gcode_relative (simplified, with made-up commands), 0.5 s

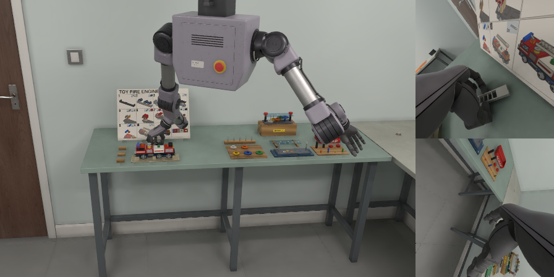R 321 -551 192, -23 -61 -76, 95 2 -30, 96, tips 15 -12 123, 26 105 124, 5 106 125, -16 106 122, -40 102 103. L 386 500 -3, 0 0 -100, 42 -91 0, 7, tips 15 -30 108, 22 -60 109, 5 -44 66, -12 -41 58, -27 -38 54. Base. Camera -1439 -560 934, 85 35 -39, 38 -92 2

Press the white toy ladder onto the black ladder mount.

T2 G91 G1 X-0.3 Y-0.6 Z19.8 A0.0 B0.0 C0.0 S0.0
T2 M100 (middle) 0.0 -1.0 -2.2
T2 M100 (ring) -0.2 -1.0 -2.0
T2 M100 (little) -0.2 -1.0 -2.1
